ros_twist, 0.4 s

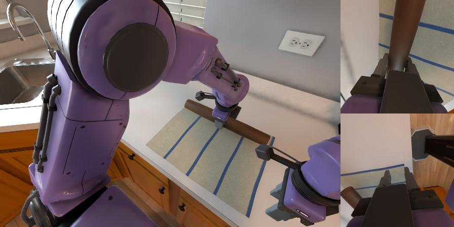R 344 -95 104, 0 0 -100, -100 -1 0, 40. L 549 124 76, 35 0 -94, -94 -1 -35, 48. Base. Camera 115 49 508, 56 43 -71, 61 -79 0

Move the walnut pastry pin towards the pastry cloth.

right_twist: {linear: {x: 0.000, y: 0.000, z: 0.000}, angular: {x: 0.00, y: 0.00, z: 0.00}}
right_gripper: {position: 0.040}
left_twist: {linear: {x: -0.154, y: -0.004, z: -0.073}, angular: {x: 0.00, y: 0.00, z: 0.00}}
left_gripper: {position: 0.025}
cmd_vel: {linear: {x: 0.000, y: 0.000}, angular: {z: 0.000}}
